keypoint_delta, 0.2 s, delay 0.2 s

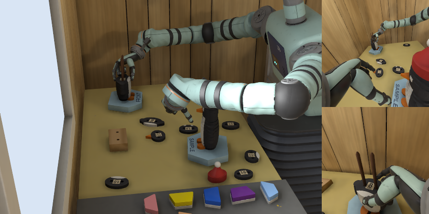R -161 699 1635, 0 66 -75, -100 2 2, 34, tips 13 8 105, 13 71 105, 6 38 53. L 42 653 1234, 36 87 35, 69 0 -72, 50, tips 13 3 104, 13 -82 105, 5 -37 62. Base. Camera 805, -1 45 89, 100 2 0

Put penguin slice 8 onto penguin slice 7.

R500501500504500501495500501t500499500i500501500m500500500 L500500500t500500500i500500500m500500499 B500500500
